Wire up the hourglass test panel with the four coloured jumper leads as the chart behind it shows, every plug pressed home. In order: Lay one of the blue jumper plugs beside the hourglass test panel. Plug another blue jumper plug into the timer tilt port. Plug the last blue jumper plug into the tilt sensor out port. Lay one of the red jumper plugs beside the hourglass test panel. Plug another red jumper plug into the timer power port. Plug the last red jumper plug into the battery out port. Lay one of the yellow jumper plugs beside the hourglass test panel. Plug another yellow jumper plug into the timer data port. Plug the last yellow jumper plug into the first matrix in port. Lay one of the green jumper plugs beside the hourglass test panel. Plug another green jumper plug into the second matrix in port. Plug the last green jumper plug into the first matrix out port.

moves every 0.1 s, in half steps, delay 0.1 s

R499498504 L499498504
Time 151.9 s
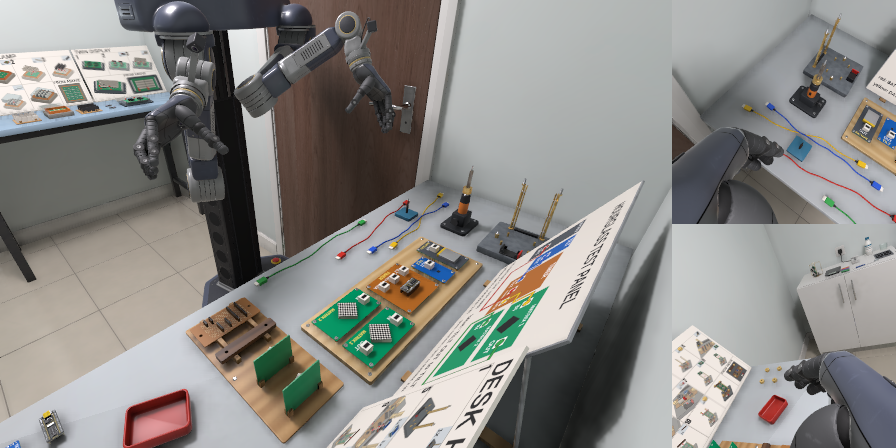C532 R438552389558551436427496432096t515488623i521606624m504606625r487607622l472604602e413601464 L521560480474575439410459487096t515512623i521394624m504394625r487393622l472396602e444551502

R499492504e500494500 L499494504
R499478502e500480500 L499480502e500480500
R499464502e500466500 L501464503e500466500
R499456504e501458496 L500454504e503458499
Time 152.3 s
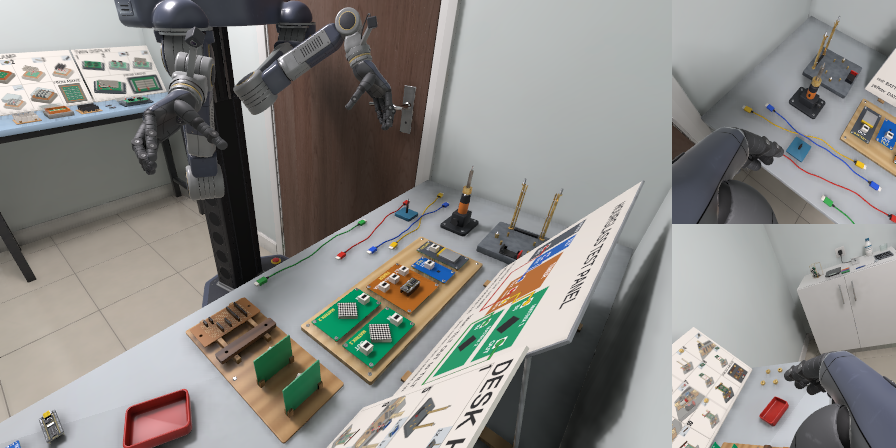C532 R438549389558551436427496432096t515488623i521606624m504606625r487607622l472604602e413599464 L521557479474575439410459487096t515512623i521394624m504394625r487393622l472396602e444549502

R500454504e501458496 L499456504e503458499
R501462503e499462508 L499464502e499464502
R499480502e498478510 L499480502e499478502
hold
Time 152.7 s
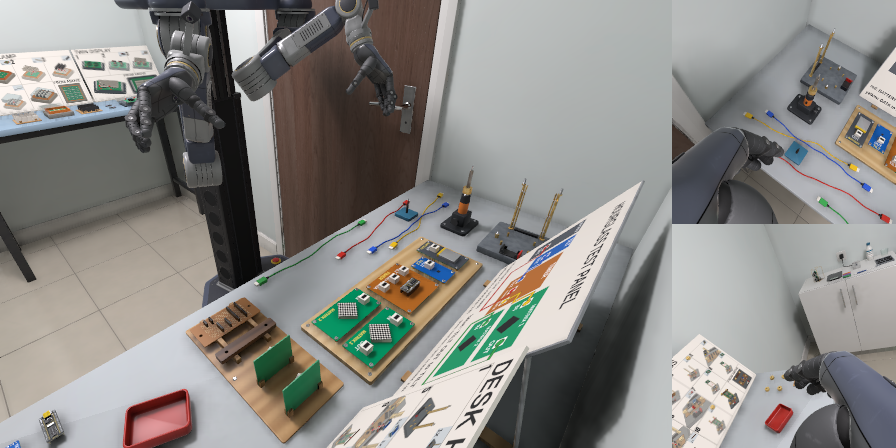C532 R438540389558551436427496431096t515488623i521606624m504606625r487607622l472604602e413590464 L521548479474575439410459487096t515512623i521394624m504394625r487393622l472396602e445540502

R499498504
hold
hold
hold
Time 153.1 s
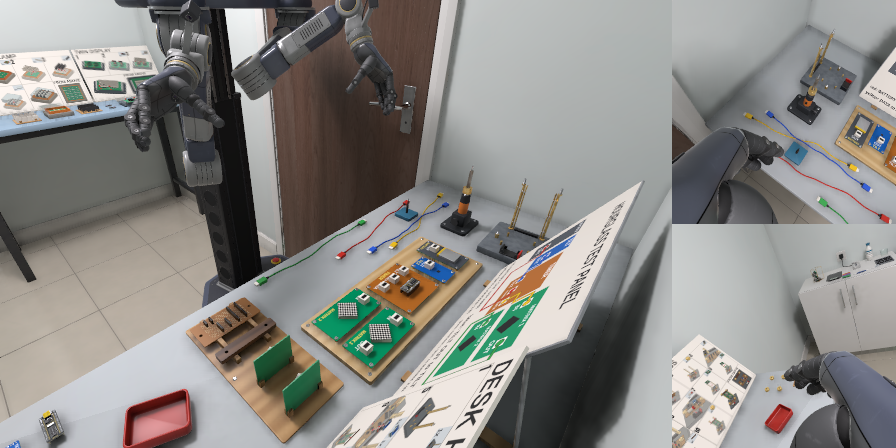C532 R438540389558551436427496432096t515488623i521606624m504606625r487607622l472604602e413589464 L521548479474575439410459487096t515512623i521394624m504394625r487393622l472396602e444540502

B501497499
B502489496
B504479492
B507468488
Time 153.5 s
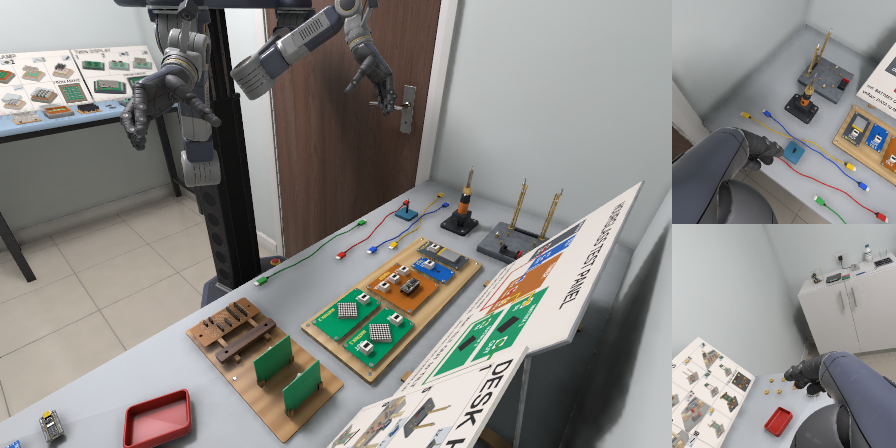C532 R436540388557550435427496432096t515488623i521606624m504606625r487607622l472604602e412589462 L520548477474574439410458488096t515512623i521394624m504394625r487393622l472396602e444540500

B509459484
B510452482
B511447480
B512443478
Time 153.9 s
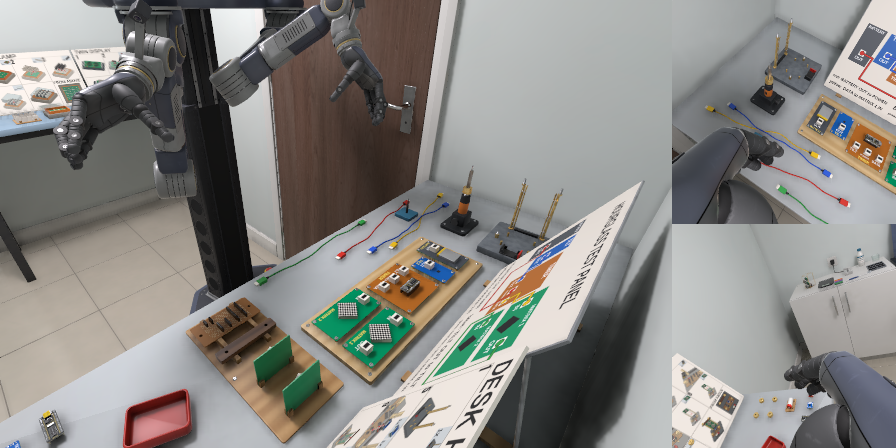C532 R422540368554551433423496436096t515488623i521606624m504606625r487607622l472604602e402589447 L510548452471575440409459492096t515512623i521394624m504394625r487393622l472396602e436540483

B512442477
B511442478
B511444479
B510449480
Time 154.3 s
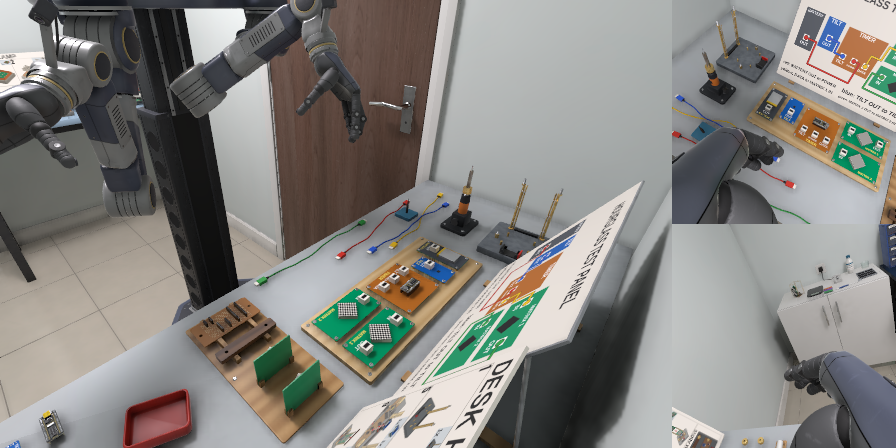C532 R400540343549551429419496441096t515488623i521606624m504606625r487607622l472604602e386589424 L494548422467575443409459499096t515512623i521394624m504394625r487393622l472396602e422540457

B509456482
B508463486
B506472490
B504482493
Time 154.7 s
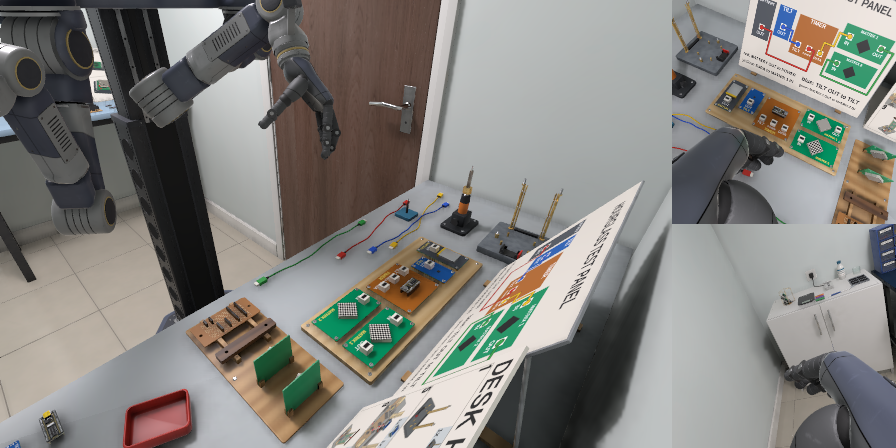C532 R383540327546551427416497446096t515488623i521606624m504606625r487607622l472604602e373589406 L481548400464575444409459503096t515512623i521394624m504394625r487393622l472396602e411540438

B502492497
hold
hold
hold
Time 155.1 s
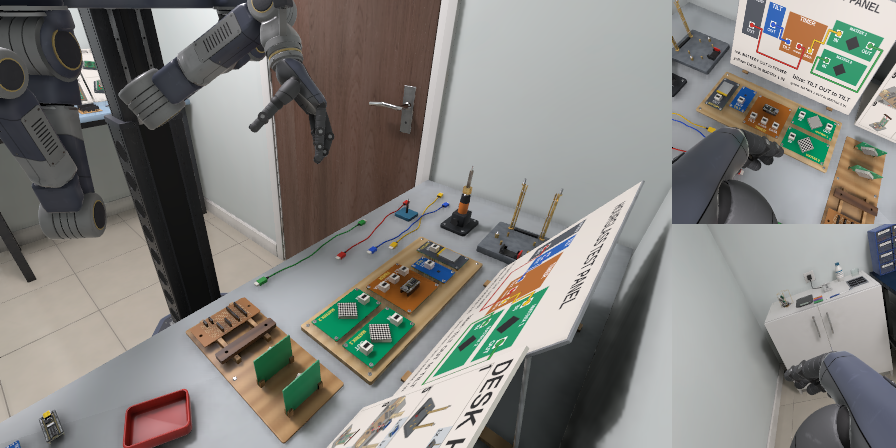C532 R381540324545551426416496446096t515488623i521606624m504606625r487607622l472604602e370589402 L479548397464575445409459504096t515512623i521394624m504394625r487393622l472396602e408539433

hold
hold
hold
hold
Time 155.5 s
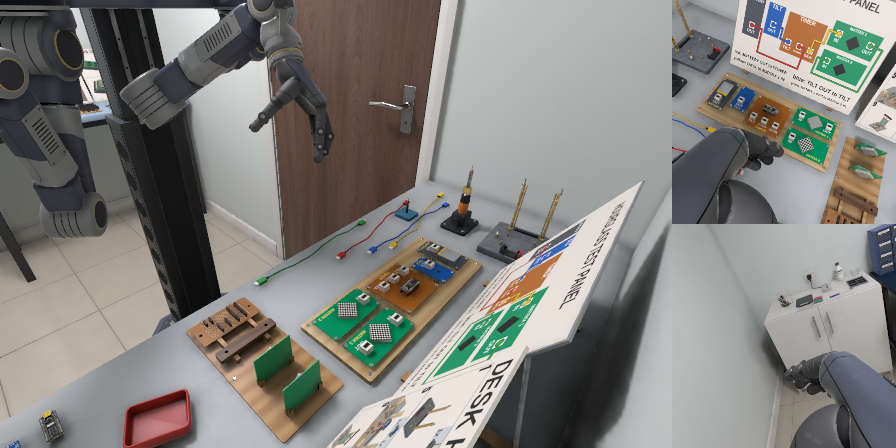C532 R380540324545551426416497446096t515488623i521606624m504606625r487607622l472604602e370589402 L479548397464575445409459504096t515512623i521394624m504394625r487393622l472396602e408540434

hold
Rm500499500
Ri498500500m500488501r500494501l500499500
Ri496500500m500457488r500467498l502482507
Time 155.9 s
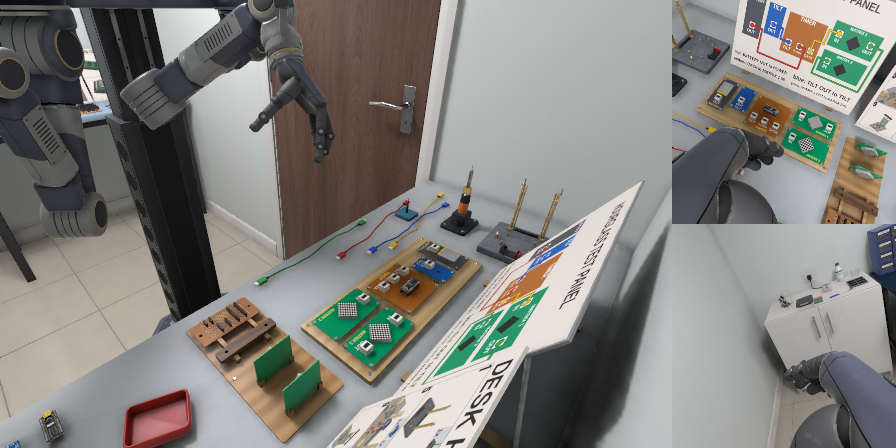C532 R381540324545551426416496446096t515488623i521606624m504606625r487607622l472604602e370589402 L479548397464575445409459504096t515512623i521394624m504394625r487393622l472396602e408540434

Ri495500500m502442464r502438474l505451500
Rm502455454r502444453l507437475
Ri498500500m502479464r503467451l505454453
Rr502492471l503482460
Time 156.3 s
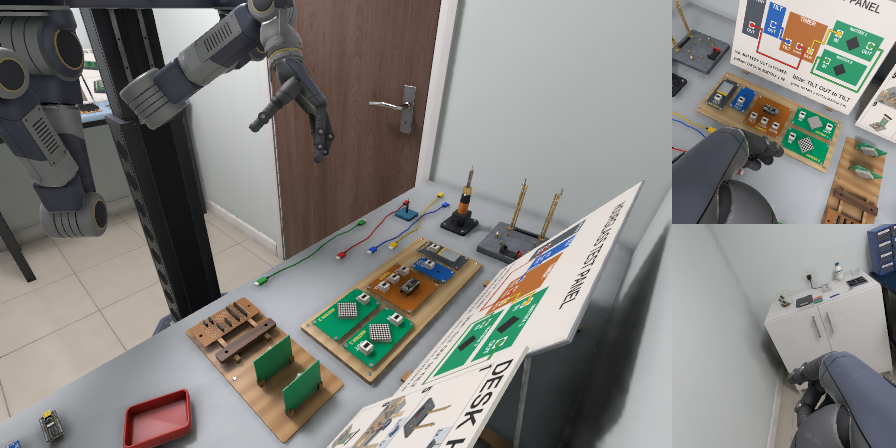C532 R381540324545551426416496446073t515488623i516604624m506547587r490543588l477545593e370589402 L479548397464575445409459504096t515512623i521394624m504394625r487393622l472396602e408540434

Rm500498493l500499479
Rm500499496l501500496
Rr500501496l501501496
Li498500500m500512501r500507501l500501500
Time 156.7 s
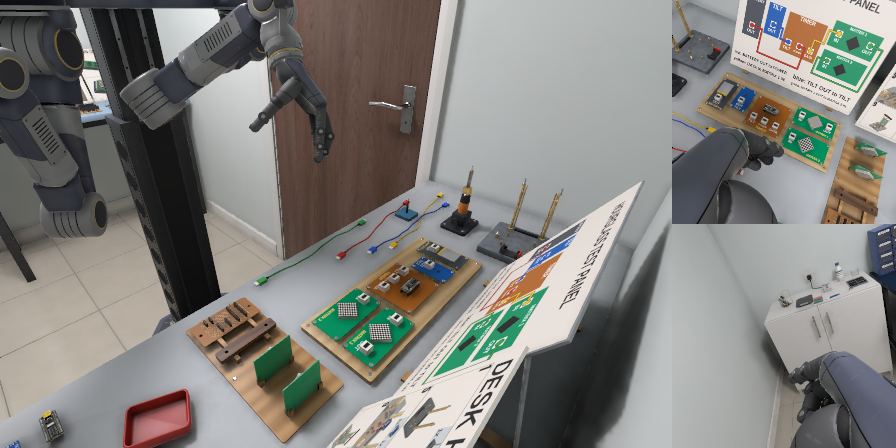C532 R381540324545551426416496446072t515488623i516605624m506544575r490539570l479538562e370589402 L479548397464575445409459504096t515512623i521394624m504394625r487393622l472396602e408540434

Rr500500498l500500499 Li496500500m500543488r500533498l502518507
Rr500500499l500500499 Li495500500m501559464r502562474l505549500
Lm502545454r502556453l507563475
Li498500500m502521464r503533451l505546453
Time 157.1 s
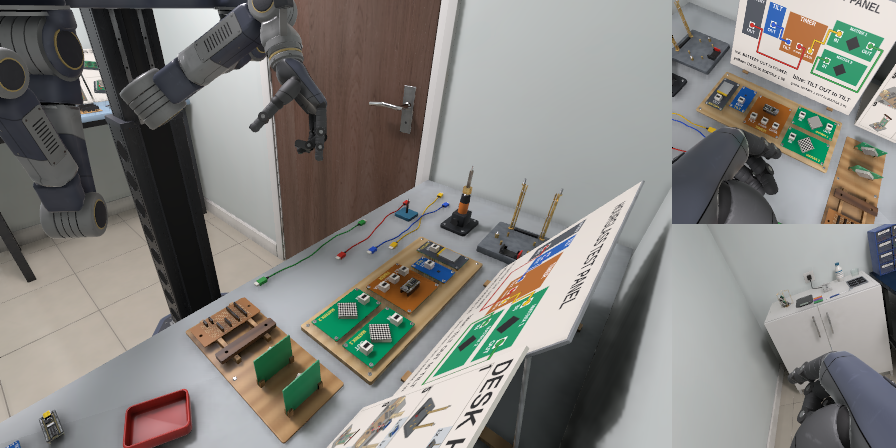C532 R381540324545551426416496446072t515488623i516605624m506543575r490540567l479539560e370589402 L479548397464575445409459504077t515512623i517395624m505446604r487443610l474430608e408540434

Lm501505484r502508471l503518460
Rl500500501 Lm501502493l500501479
Lm500501495l501500496
Lr500499496l501499496
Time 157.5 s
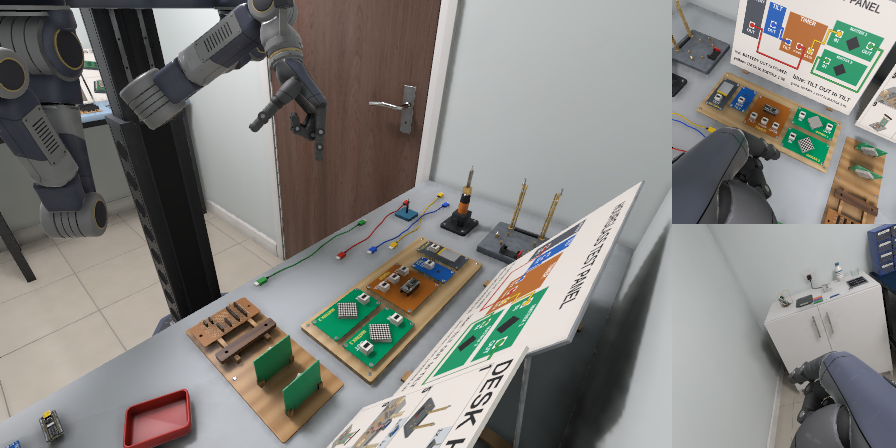C532 R381540324545551426416496446072t515488623i516605624m506543575r490540566l479539559e370589402 L479548397464575445409459504072t515512623i516395624m506456577r490461570l478462562e408540434

L506498502499502497500
L516496504500502494500r500500498l500500499
L529496507502504490500r500500499l500500499e527512491
L541496509501506485500e538518489
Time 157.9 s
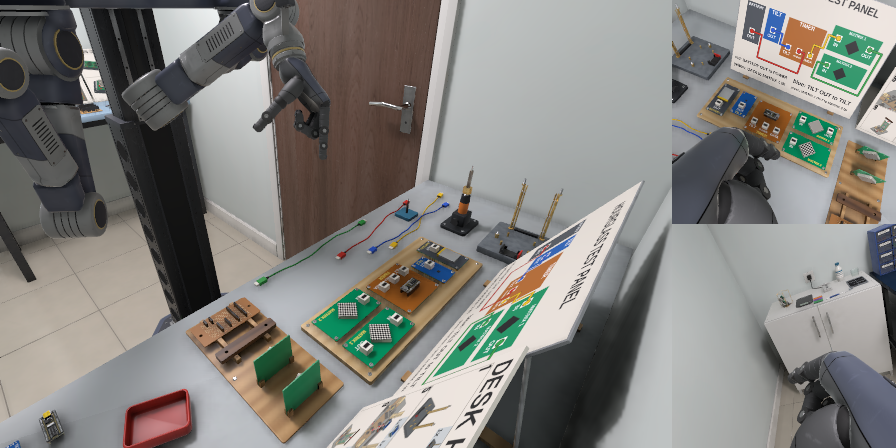C532 R381540324545551426416496446072t515488623i516605624m506543575r490540566l479539560e370589402 L482548397465576445408462505072t515512623i516395624m506457574r490460567l479461560e409540433

L553494512501508481500e547522488
L565494516502510477500e558526488
L573494521506512474500l500500501e568526490
L581496529508514473500e576530492
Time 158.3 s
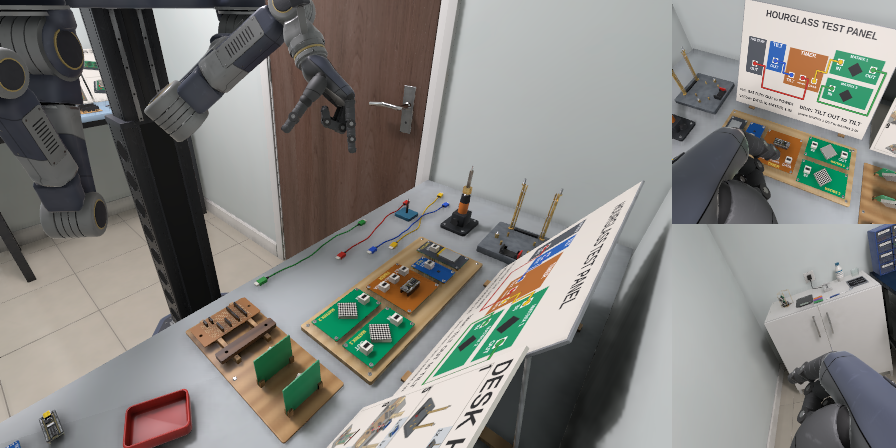C532 R381540324545551426416496446072t515488623i516605624m506543575r490540566l479539560e370589402 L495547400474582450404476511072t515512623i516395624m506457574r490460566l479461559e420545430

L586500537511516470500e582534499
L590502545515518467500e586534505
L591504552518518468500e589536513
L591510560520518469500e591540524
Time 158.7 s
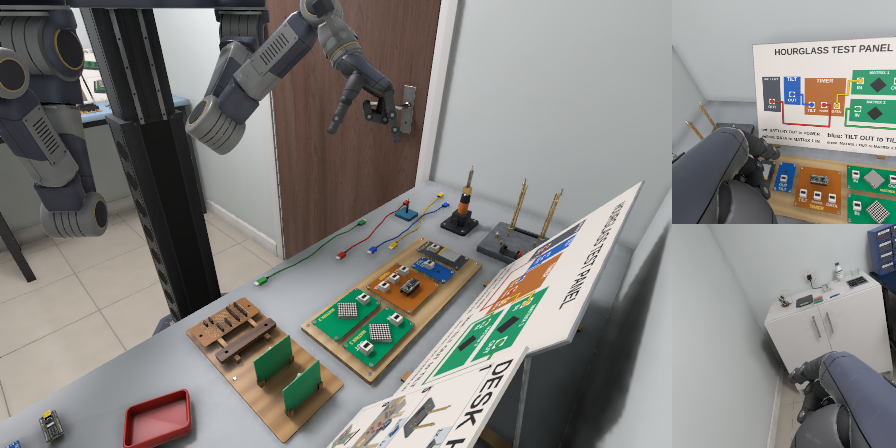C532 R381540324545551426416496446072t515488623i516605624m506543575r490540566l479539560e370589402 L515547409488592462403497523072t515512623i516395624m506457574r490460566l479461560e438551430

L590516568525518469500e587542535
L587520576528520472500e584540543
L580522582529520475500e580536550
L574526586530520477500e571536555
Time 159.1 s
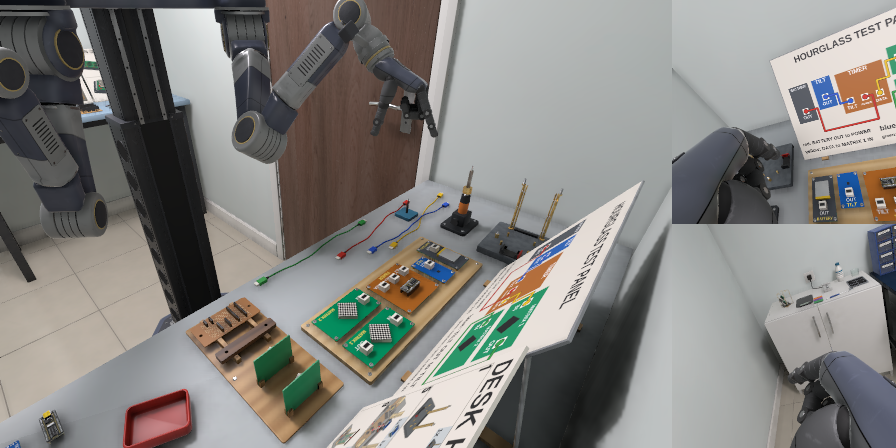C532 R381540324545551426416496446072t515488623i516605624m506543575r490540566l479539560e370589402 L535552425505598482408511539072t515512623i516395624m506457574r490460566l479461560e458560437

L566530590531520482500e563534560
L558534590529520485500e553532563
L548534587527518487500e543530561
R497500501 L541534584525518490500e534528558
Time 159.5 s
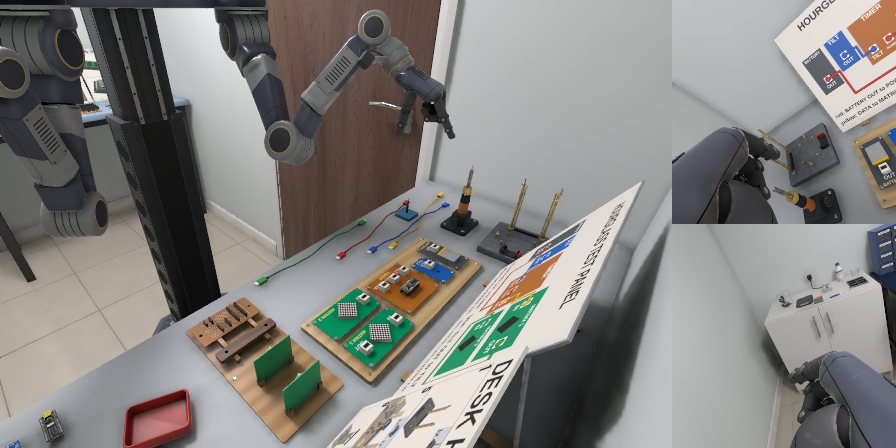C532 R381540324545551426416496446072t515488623i516605624m506543575r490540566l479539560e370589402 L550559445516599504417512555072t515512623i516395624m506457574r490460566l479461560e472567450

L532532579524516494500e528522556
L524530571521514495500e519520552
L517528562517512496500e513518545
L512524552513510499500e510514536
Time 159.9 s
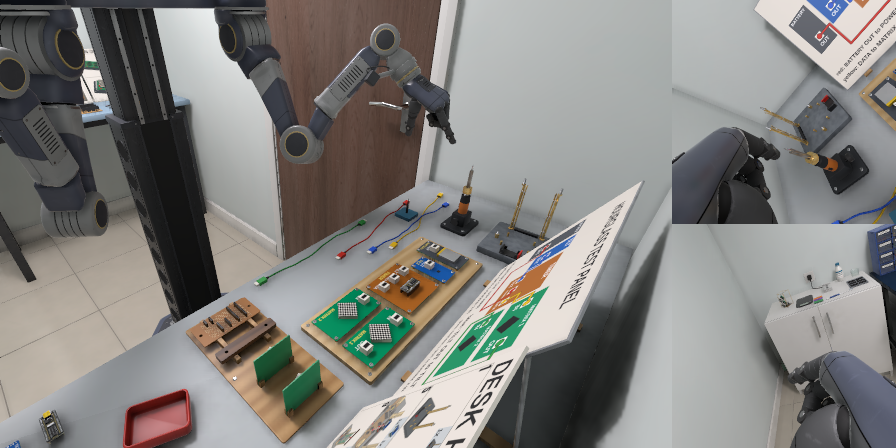C532 R381540324545551426416496446072t515488623i516605624m506543575r490540566l479539560e370589403 L557566462522596518425505566072t515512623i516395624m506457574r490460566l479461560e478573463

L510520542511508500500e506510528
L505514532507506498500e503508520
L501508520504504500500e501506513
hold
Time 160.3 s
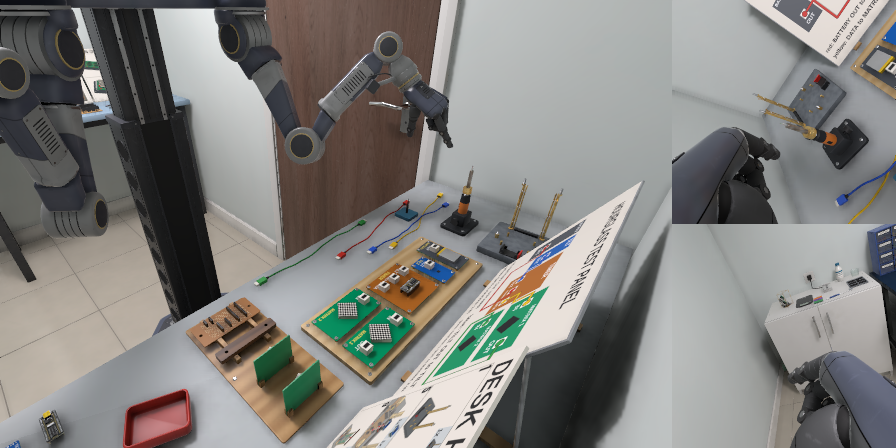C532 R381540324545551426416496446072t515488623i516605624m506543575r490540566l479539560e370589402 L559570471524594524429500571072t515512623i516395624m506457574r490460566l479461560e480575470

L499498502
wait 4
L497498501
L497498503
hold
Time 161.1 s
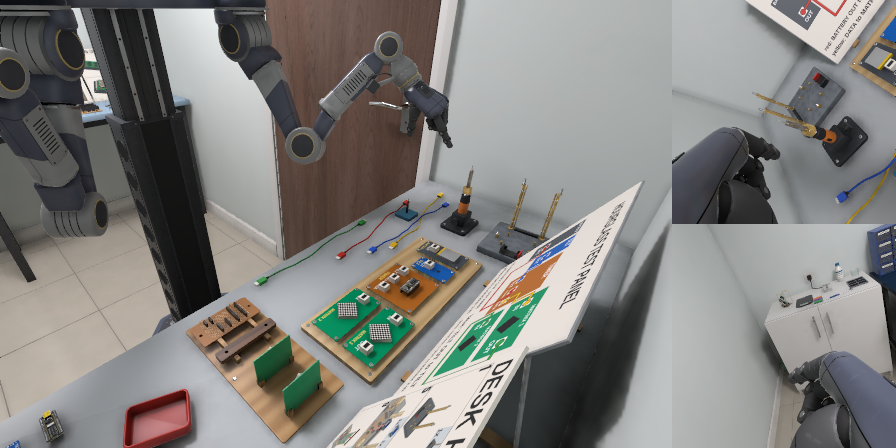C532 R381540324545551426416496446072t515488623i516605624m506543575r490540566l479539560e370589402 L559570471524594524430500571072t515512623i516395624m506457574r490460566l479461560e480575470

hold
R544520491499480508500t500502500i500499500 L514522503500502500500t500498500i500501500
R588542482501458515500t500510501i499491501 L530550505500506500500t500490501i499509501
R605552495500452517500t500512501i500489501 L541572509498506499500t500488501i500511501
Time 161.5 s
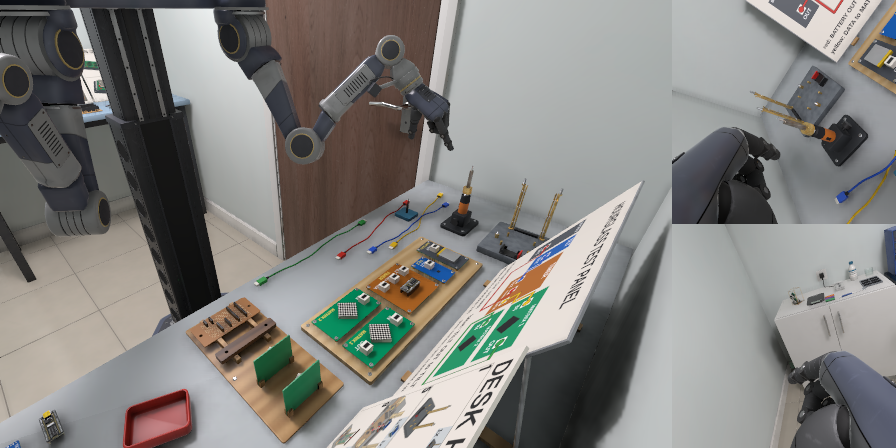C532 R388544323550553432422493437070t515489623i516604624m506543575r490540566l479539560e370590405 L562574471524594524431499572070t515511623i516396624m506457574r490460566l479461560e480576471

R606552515499450519500t500513499i500485496 L547584511499506497500t500487499i500515496
R603550533499450519500t500512493i500486490 L550588510501506498500t500488493i500514490
R599548544498450516500t500513486i500485483 L548588510501504498500t500487486i500515483
R597548550498450516500t501512485i501488487 L544590508499506497500t501488485i501511487
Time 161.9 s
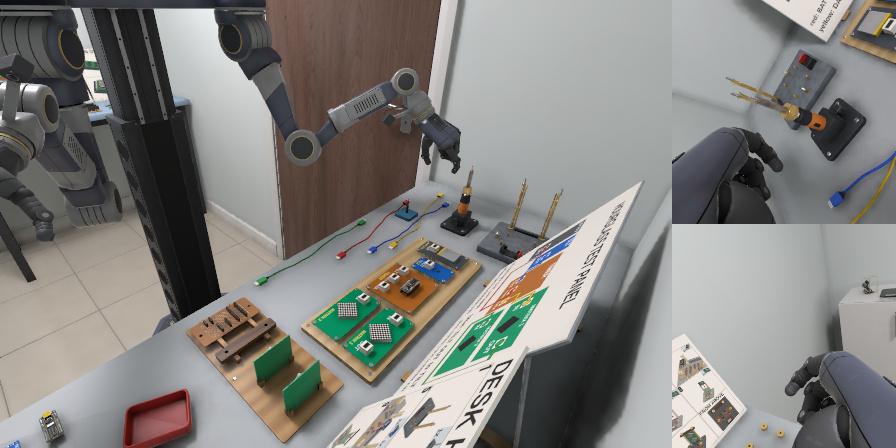C532 R412555328564561453452484414043t515506621i515584618m506543575r490540566l479539560e370591417 L573592473525594523434499575043t515494621i515416618m506457574r490460566l479461560e478578475

R595546555500452517500t501512488i501490492 L540588507499506497500t501488488i501510492
R591546558500452517500t501513494i501490498 L530574505499506497500t501487494i501510498
R590544562500450517500t501508498i501495500 L518556505t501491498i501505500
R588544566500450517500t500504499i500496500 L505530504501502498500t501496499i501505500
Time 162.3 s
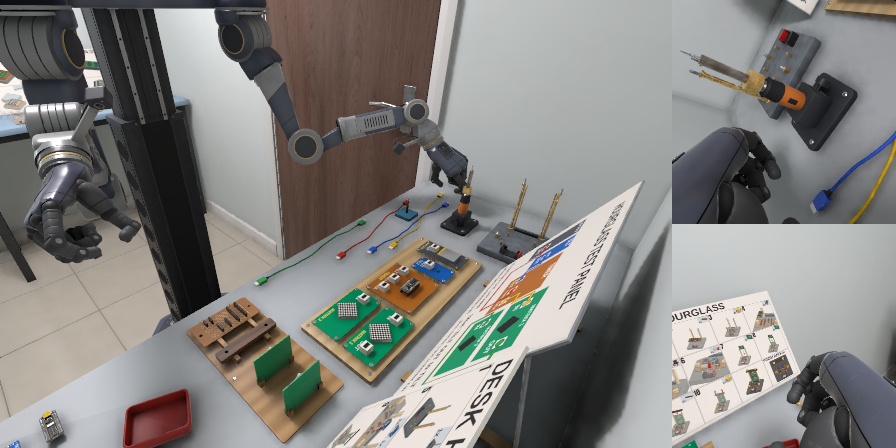C532 R433566341568570478490479403020t516522607i517571608m506543575r490540566l479539560e368591425 L581610475527594521437500578021t516478607i517429608m506457574r490460566l479461560e479579478

R586542567500452517500t500499500i500498500 Lt500501500i500503500
R584542571500452517500t500499500 Lt500501500
R586542573499452519500t500502500 Lt500498500i500502500
R586540573499452519500t500502499i500497499m500500499r500500499l500500499 L498498499t500496500
